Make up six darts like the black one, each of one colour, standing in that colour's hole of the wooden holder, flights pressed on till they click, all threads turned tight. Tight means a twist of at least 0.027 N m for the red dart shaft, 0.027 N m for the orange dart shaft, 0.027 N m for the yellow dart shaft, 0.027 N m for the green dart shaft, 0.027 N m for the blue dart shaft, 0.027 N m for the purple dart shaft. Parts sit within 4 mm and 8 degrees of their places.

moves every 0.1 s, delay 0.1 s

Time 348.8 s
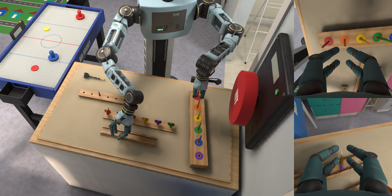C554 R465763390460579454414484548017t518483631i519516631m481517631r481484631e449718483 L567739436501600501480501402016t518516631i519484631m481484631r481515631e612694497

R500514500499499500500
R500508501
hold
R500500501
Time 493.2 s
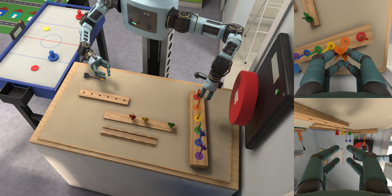C554 R443752482565519426575500566015t518484631i519516631m481516631r481484631e402749599 L576739432488599494531510595000t519505629i519490631m481496630r481505630e615699504

L495499513500431500500e504502507
L493499512501430501500e501501502
L491499510500430501500e499499496
L490499507500430500500e496499490
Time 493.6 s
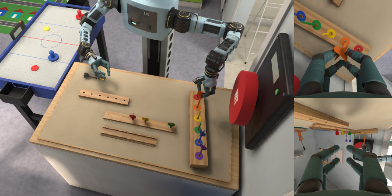C554 R443752482565519426575500566015t518484631i519516631m481516631r481484631e402749599 L575739436496599487452510587000t519505629i519490631m481496630r481505630e617700507

L489499506500430500500
L488499503500430500500
L487499501500430500500
L488499498500430500500
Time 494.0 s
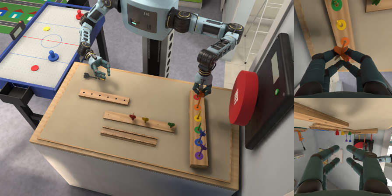C554 R443752482565519426575500566015t518484631i519516631m481516631r481484631e402749599 L572739438507599488403509524000t519505629i519490631m481496630r481505630e615699503

L489500497500434500500
L493499497500453500500
L496499499500475500500
L499499501i499546457
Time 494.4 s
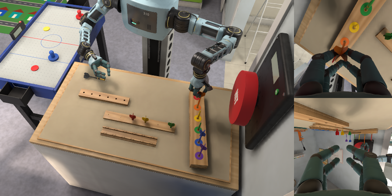C554 R443752482565519426575500566015t518484631i519516631m481516631r481484631e402749599 L568739437513599497413509451000t519505629i519490631m481496630r481505630e611698496

hold
hold
hold
hold
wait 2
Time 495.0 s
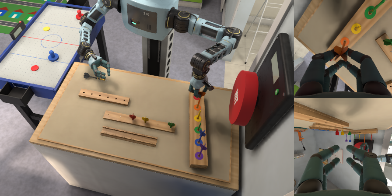C554 R443752482565519426575500566015t518484631i519516631m481516631r481484631e402749599 L568739437513599498417509445000t519505629i519490631m481496630r481505630e611698495

L499500501500499499500
L499501501
L499504501
L500507501
L500512501
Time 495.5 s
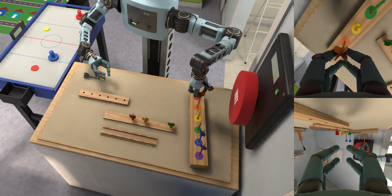C554 R443752482565519426575500566015t518484631i519516631m481516631r481484631e402749599 L568740437514599498418510444000t519505629i519490631m481496630r481505630e611698495

L500516502
L500517502
L501515502500504500500
L504509503500524500500
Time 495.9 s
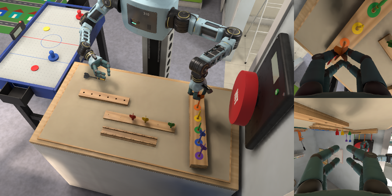C554 R443752482565519426575500566015t518484631i519516631m481516631r481484631e402749599 L568745437514599498418510444000t519505629i519490631m481496630r481505630e611699495

L507508505500547500500
Re500500500 L511508504501563500500e512502523
L513507503501570500500i500546458e512503525
L514507500502572500500e511503524
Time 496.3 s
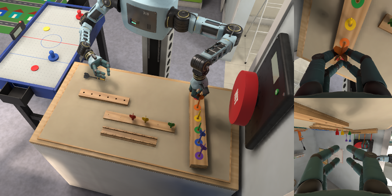C554 R443752483565518426575500566015t518484631i519516631m481516631r481484631e402749599 L570746438511599490401511492000t519505629i519490631m481496630r481505630e613698500

L514507498502573500500e509502521
L513507496502573499500e506501516
L511507493502573499500e504501510
L510507491502572499500e501501503
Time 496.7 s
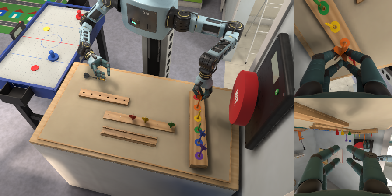C554 R443752483565518426575500566015t518484631i519516631m481516631r481484631e402749599 L574746437501599485429511569000t519505629i519490631m481496630r481505630e617699507

L508507489502572499500e499501497
L505507488501572499500e497501491
L503507487501573499500
L500507488501573499500
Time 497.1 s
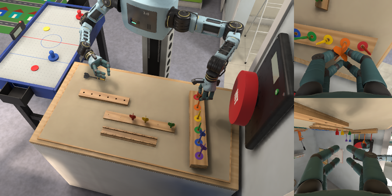C554 R443752483565518426575500566015t518484631i519516631m481516631r481484631e402749599 L576746434490599489505511599000t519505629i519490631m481496630r481505630e617700507

L497507488501573499500
L494507489501573499500
L492507490500573498500
L490507493500572498500
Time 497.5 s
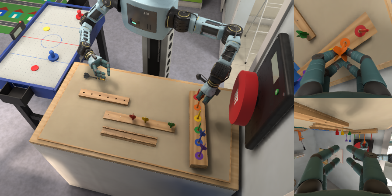C554 R443752483565518426575500566015t518484631i519516631m481516631r481484631e402749599 L574746430485599501578511562000t519505629i519490631m481496630r481505630e614699500

L489507495500572498500
L489507498500572499500
L488507500499573499500
L489507503499573500500
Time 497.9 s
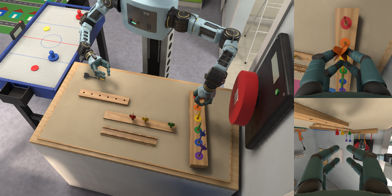C554 R443752482565518426575500566015t518484631i519516631m481516631r481484631e402749599 L571746429491599511598511483000t519505629i519490631m481496630r481505630e609699492

L489507505499573500500
L491507508500573500500
L492507510500573499500
L495507511500573500500
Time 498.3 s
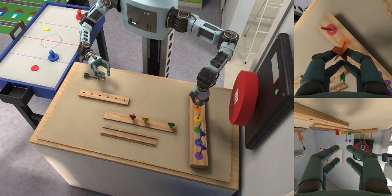C554 R443752483565518426575500566015t518484631i519516631m481516631r481484631e402749599 L567746431503599514551510415000t519505629i519490631m481496630r481505630e606699488

L497506512500568500500
L499502509500549501500
L500499505
L501498502
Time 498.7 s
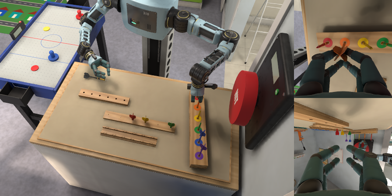C554 R443752482565518426575500566015t518484631i519516631m481516631r481484631e402749599 L566746434512599508484510402000t519505629i519490631m481496630r481505630e606699489

hold
hold
hold
hold
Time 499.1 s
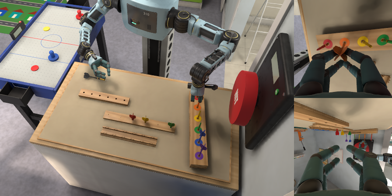C554 R443752482565519426575500566015t518484631i519516631m481516631r481484631e402749599 L566745434511599508480510403000t519505629i519490631m481496630r481505630e607699489

hold
hold
hold
hold
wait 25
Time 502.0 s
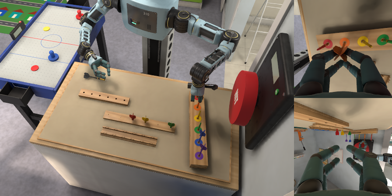C554 R443752482565519426575500566015t518484631i519516631m481516631r481484631e402749599 L566745434511599508480510403000t519505629i519490631m481496630r481505630e607699489

hold
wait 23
Lt500472481i499544463m500540464r500461465
Lt500486493i499524487m500521487r500479487
Lt500501500i500499500m500499500r500501500
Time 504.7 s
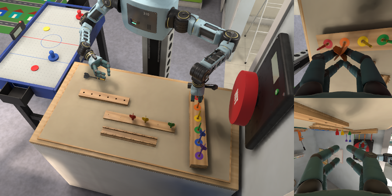C554 R443752482565519426575500566015t518484631i519516631m481516631r481484631e402749599 L566745434511599508480510403000t519505629i519490631m481496630r481505630e607699489

Lt500502500i500497500m500497500r500503500
Lt500504500i500496500m500496500r500504500
Lt500510500i500493499m500490500r500509500
Lt500512501i500493499m500490500
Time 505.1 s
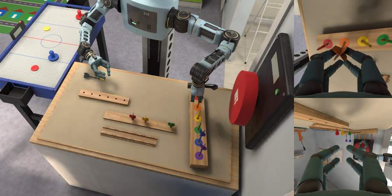C554 R443752482565519426575500566015t518484631i519516631m481516631r481484631e402749599 L566745434511599508480510403007t519509629i519485632m481492630r481509630e607699489

L500499501i500495499r500507500
Lt500503501i500499500m500495500r500504500
Lr500502501
Li500502501
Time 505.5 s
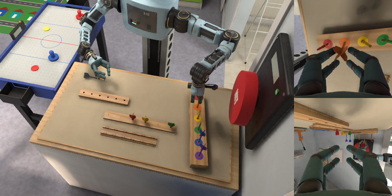C554 R443752482565519426575500566015t518484631i519516631m481516631r481484631e402749599 L566745434511599508480510403022t519518631i519481631m481483631r481517630e607699489

L500494501i500501500
L500487501i500501500r500501500
L499476501
L499466501
L498468501500499500500
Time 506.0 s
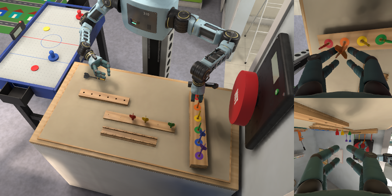C554 R443752482565519426575500566015t518484631i519516631m481516631r481484631e402749599 L566742434511599508480510403020t519518631i519482631m481482631r481518631e607699489

L495477500499496500500
L484490495498486499500
L471499489496474499500
L456508483495459499500
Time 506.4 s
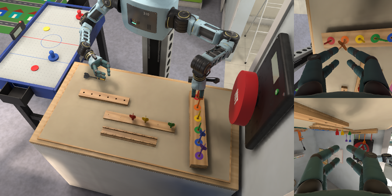C554 R443752482565519426575500566015t518484631i519516631m481516631r481484631e402749599 L565733433511599508485509402020t519518631i519482631m481482631r481518631e605698487

L444517478493447499500
L438523476493439499500
L436526475492436499500e458506468
L437527477492435500500e457506472
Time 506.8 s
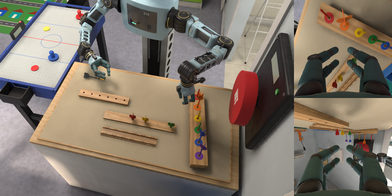C554 R443752482565519426575500566015t518484631i519516631m481516631r481484631e402749599 L547738426509599506540503408020t519518631i519482631m481482631r481518631e594700477

L439527478492434501500e457507476
L440527479493434501500e455508479
L441526481494434502500
L443526483495436502500
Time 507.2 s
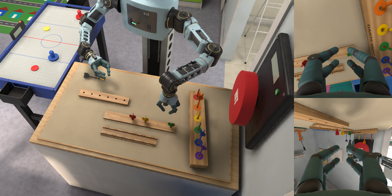C554 R443752482565519426575500566015t518484631i519516631m481516631r481484631e402749599 L526747418505600504593497463020t519518631i519482631m481482631r481518631e579702468

L446525486495439502500
L454521489496449502500
L465516493497461502500
L479509496498476502500
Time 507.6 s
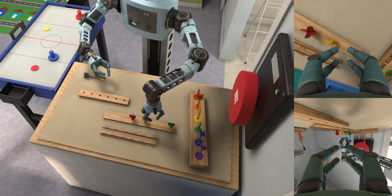C554 R443752482565519426575500566015t518484631i519516631m481516631r481484631e402749599 L507756413502600502594498533020t519518631i519482631m481482631r481518631e563706463

hold
L498501500499496501500
hold
hold
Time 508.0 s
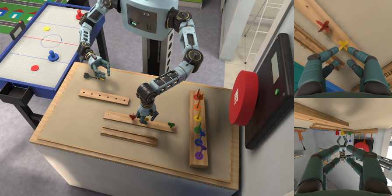C554 R443752482565519426575500566015t518484631i519516631m481516631r481484631e402749599 L502758411500600500585500552020t519518631i519482631m481482631r481518631e558707463

hold
hold
L501503502
L501507502
L501514502
